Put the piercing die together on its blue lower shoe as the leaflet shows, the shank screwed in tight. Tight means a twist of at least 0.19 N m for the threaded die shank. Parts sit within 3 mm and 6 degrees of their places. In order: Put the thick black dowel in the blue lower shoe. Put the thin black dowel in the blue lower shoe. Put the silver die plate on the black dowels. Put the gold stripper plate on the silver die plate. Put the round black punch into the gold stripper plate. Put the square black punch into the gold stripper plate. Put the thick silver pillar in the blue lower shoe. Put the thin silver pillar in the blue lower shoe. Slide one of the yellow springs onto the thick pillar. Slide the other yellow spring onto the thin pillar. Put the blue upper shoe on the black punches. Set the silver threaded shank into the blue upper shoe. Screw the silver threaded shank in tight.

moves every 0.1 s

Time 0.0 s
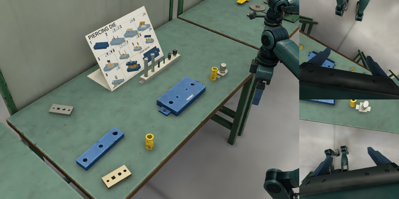C543 R629684536501600500535500594110e702643541 L598672453501600500466500406110e628632386

hold
R500498500 L500498500
R500493500e500493500 L500493500e500493500
R500486500e500485500 L500486500e500485500
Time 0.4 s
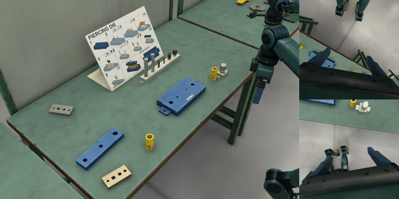C543 R629683536501600500535500594110e702642541 L598671453501600500466500406110e628631386

R500480500e500480500 L500480500e500480500
R500475500e499478499 L500475500e500479501
R500473500e499477499 L500474500e500479502
R500477500e500478499 L500477500e500479501
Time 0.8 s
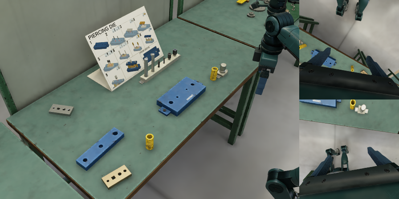C543 R629671536501600500535500594110e702632541 L598659453501600500466500406110e628622386

R500480500e500479500 L500480500e500479500
R500481500e500479500 L500480500e500479500
R500480500e500480501 L500480500e500479500
R500479500e500479500 L500479500e500479500
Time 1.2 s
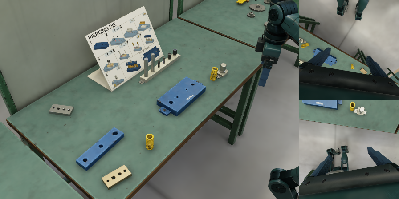C543 R629664536501600500534500594110e702623541 L598652453501600500466500406110e628613386

R500479500e500479500 L500479500e500479500
R500480500e500479500 L500480500e500479500
R500479500e500479500 L500479500e500479500
R500481500e500480501 L500481500e500479499
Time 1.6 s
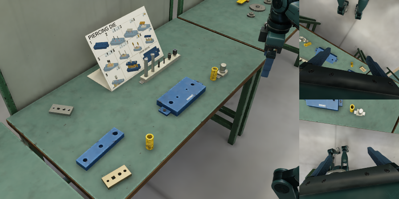C543 R629653536500600500535500594110e702614541 L598642453501600500466500406110e629604386

R500486500e501481502 L500486500e499480498
R500493500e501489502 L500493500e499487498
hold
hold
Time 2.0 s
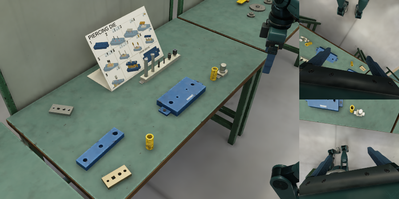C543 R629651536501600500535500594110e702609542 L598639453501600500466500406110e628598386

hold
hold
hold
R500500500 L499501499500499499500
L498505497500497498500e494504496
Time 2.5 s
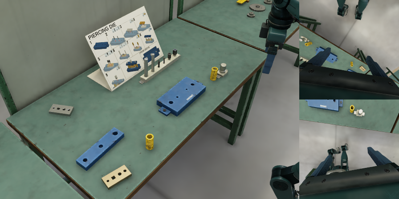C543 R629651536500600500535500594110e702609542 L597639453502600500467501406110e628599386

L497510493500494497500e488507492
L496515490500491495500e482511488
L495519487499489494500e478515484
L494522484499486493500e474520481
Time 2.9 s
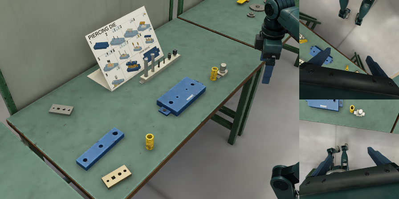C543 R629651536500600500535500594110e702609542 L596646448509600500481502402110e621603380

L494525482499483492500e472525477
L494529478499480492500e471530473
L493531475498478493500e471535469
L492532472498476493500e473540467
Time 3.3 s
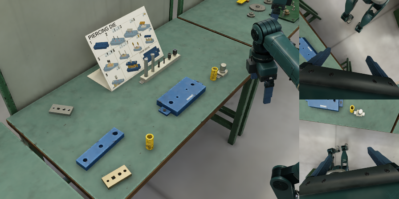C543 R629651536500600500535500594110e702609542 L593659438520598502512500401110e609616369

L492533470498473493500e478544464
L492534467497470494500e484546462
L493535464496467495500e490548459
L494535462496465497500e497548458
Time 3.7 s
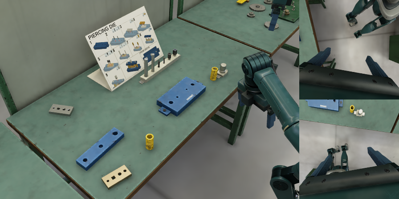C543 R629651536500600500535500594110e702609541 L590672425525596508549494413110e601636352

L494534459495463498500e504547458
L495533457494461499500e511544459
L497531457493461500500e518537460
L499528456493461501500e523531463
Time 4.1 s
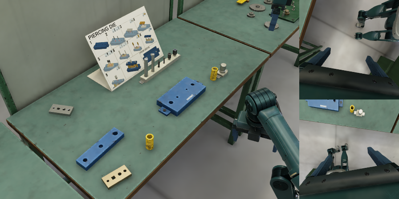C543 R629651536501600500535500594110e702609542 L588686407520597513588488454110e606654334

L500525456492462501500e525526467
L501521458492464502500e526520471
L503518460492466503500e528514473
L504514463492469504500e527509476
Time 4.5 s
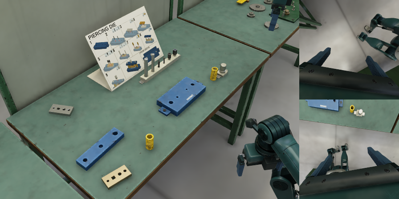C543 R629651536501600500535500594110e702609541 L588697387509599509598490515110e618663320

L504511467493473504500e525505480
L504508472493478504500e521502484
L504505477494483504500e517501488
L504503483496487503500e512501492
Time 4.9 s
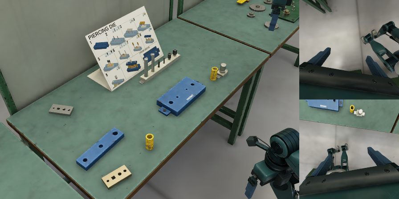C543 R629651536501600500535500594110e702610541 L590700375501600502589498545110e628665313

L503502490497492501500
L501501495498496500500
hold
hold
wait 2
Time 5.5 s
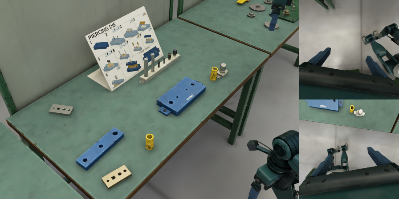C543 R629651536500600500535500594110e702610541 L591700373500600500587500550110e630665312

R502500503499502501500
R504499507499505501500
R507498511498508502500
R510498515497511503500
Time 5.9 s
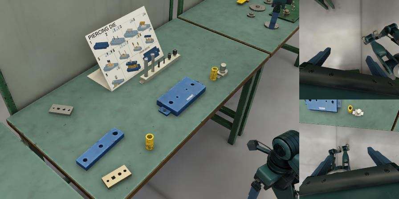C543 R630650538499600498541502591110e705611543 L591700373500600500587500550110e630665312

R513499519496514504500
R516501522494517504500
R518503523492520504500
R520505524491522504500
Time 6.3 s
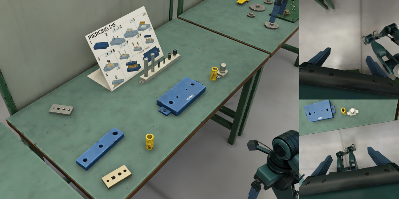C543 R637651547491599490562513578110e714617547 L591700373500600500587500550110e630665312

R521508524490523504500e529522513
R520512524487524504500e528526513
R519517522485524504500
R516522518483524503500
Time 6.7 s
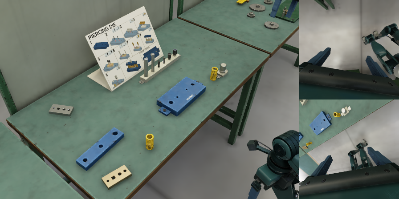C543 R645655556481596479581527552110e726629554 L591700373500600500587500550110e630665312

R512526513481523501500
R506529508479522500500
R500531502477520499500
R493532494476518497500
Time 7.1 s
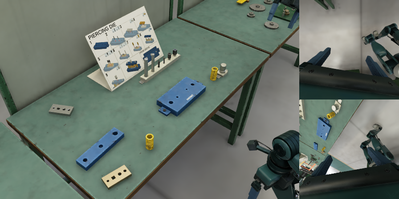C543 R649668561467585458592539506110e731650560 L591700373500600500587500550110e630665312

R486531486476515495500
R479530479476511493500e483546508
R472528474478508492500e476543505
R466526470481506490500e464542504
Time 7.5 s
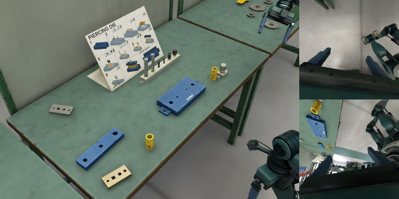C543 R642680554465571439594528480110e724671563 L591700373500600500587500550110e630665312

R461527469485504488500e456540501
R456529471490502488500e451532498
R453533472496501487500e447524495
R452534473503500486500e445514493
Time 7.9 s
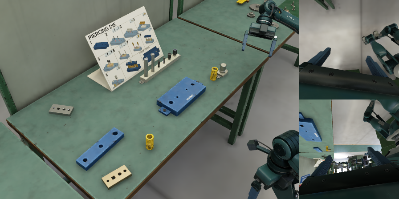C543 R621694539476564427596504471110e703686563 L591700373500600500587500550110e630665312

R454533475508500487500e446505491
R457529476512499488500e448499488
R460524476515499489500e450493486
R463519478517499491500e453488485
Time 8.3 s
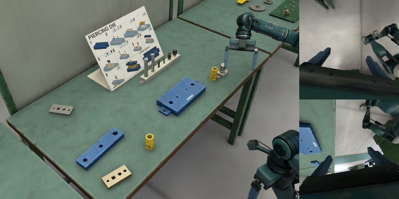C543 R602706528491578438596490473110e679686557 L591700373500600500587500550110e630665312

R467514481519499492500e458483484
R471510485520500494500e462482483
R473505489520501496500e465482482
R476501492520501497500e469480482
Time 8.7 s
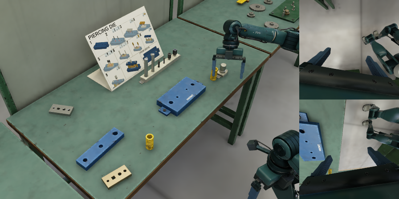C543 R591711521499591459595488471110e662679550 L591700373500600500587500550110e630665312

R479498494519501498500e474479483
R482496496517501500500e479481485
R485494499515501501500e483483487
R487493500513501501500e488485489
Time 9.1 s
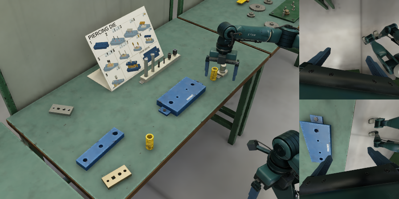C543 R581709519501599488594495467110e652670543 L591700373500600500587500550110e630665312

R490494500510501501500e490487491
R493496500507501500500
R496497500504500500500
hold
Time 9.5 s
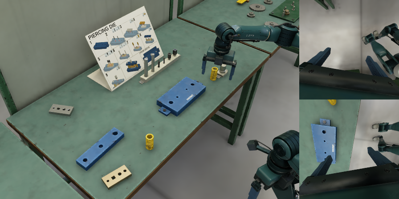C543 R578707519500600500594499466110e649666540 L591700373500600500587500550110e630665312

hold
hold
B502500499
B507501496
B516503492
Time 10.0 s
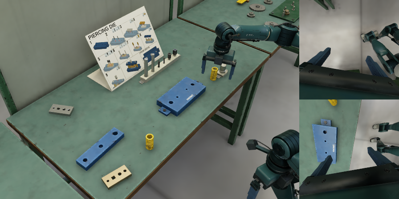C543 R577707520500600500594500466110e648666540 L589700374500600500587500549110e628665313

B526505488
L498501500500500500500 B536507484
B544508480
B550509476
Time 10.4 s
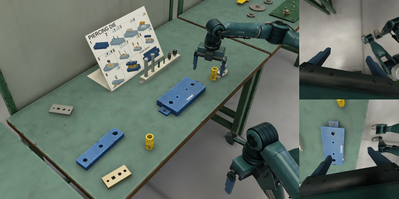C543 R567707528500600500592500461110e639666545 L572700381500600500589500545110e608665319

B556509473
B561510471
B564511469
B567511468
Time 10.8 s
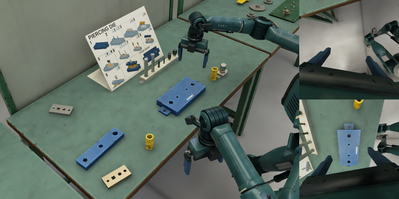C543 R550707544500600500588500453110e623666555 L543700398500600500593500537110e573665332

B568511468
B569511468
L500500501 B566511468
B564511469
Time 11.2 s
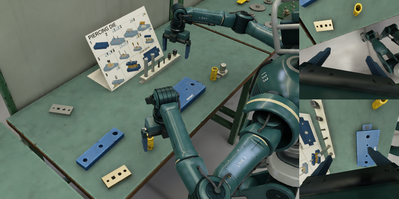C543 R535707561500600499584500446110e607666568 L515700417500600500596500529110e535665351

B560510471
L500500500 B555509474
B548508477
B541508480
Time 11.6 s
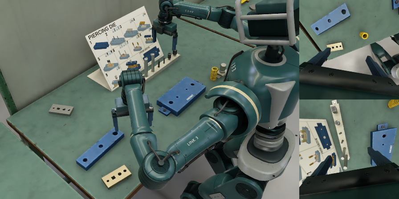C543 R520707582500600499579499438110e594666579 L487700439500600500598500520110e505665369

B533506484
B524505489
B515503493
hold
